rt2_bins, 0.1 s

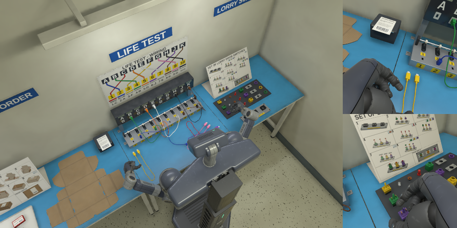R 395 -511 175, 50 41 -77, 64 -77 0, 12, tips 15 28 124, 15 66 125, 7 43 74, -10 40 66, -21 39 60. L 406 307 160, 23 -69 -69, -87 -46 17, 25, tips 15 -17 125, 15 -70 126, 6 -43 74, -10 -40 66, -21 -39 60. Base. Camera -351 401 1855, 48 -25 -84, -53 -85 -5

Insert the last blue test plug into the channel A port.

0 128 128 128 128 128 128 226 128 128 128 128 128 128 128 128 128 128 128 128 128 128 128 128 108 126 126 129 114 215 128 125 128 128 130 128 128 128 128 128 128 128 128 128 128 128 128 128
